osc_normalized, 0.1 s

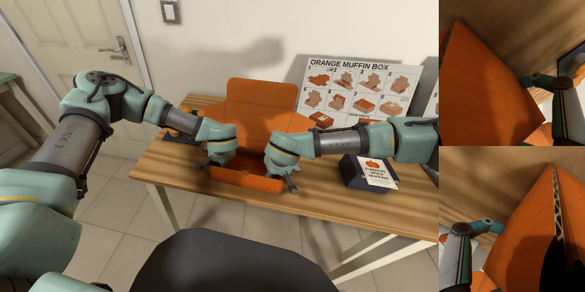R 544 -83 18, 48 -11 -87, 8 99 -8, 28, tips 0 -22 133, 19 11 132, -19 11 132. L 551 127 18, 50 13 -86, 4 99 17, 6, tips 0 21 132, 5 -2 132, -6 -2 132. Base. Head 14 44. Camera 99 20 519, 70 17 -69, 24 -97 0

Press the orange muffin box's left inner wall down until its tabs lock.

[0.000, 0.000, 0.000, 0.000, 0.000, 0.000, 0.63, 0.000, 0.000, 0.000, 0.000, 0.000, 0.000, 0.000, 0.000, 0.000, 0.002, -0.001, -0.003, 0.000, 0.000, 0.000, 1.00, 0.000, 0.000, 0.000, 0.000, 0.000, 0.000, 0.000, 0.000, 0.000, 0.000, 0.000, 0.000, 0.000, 0.000]
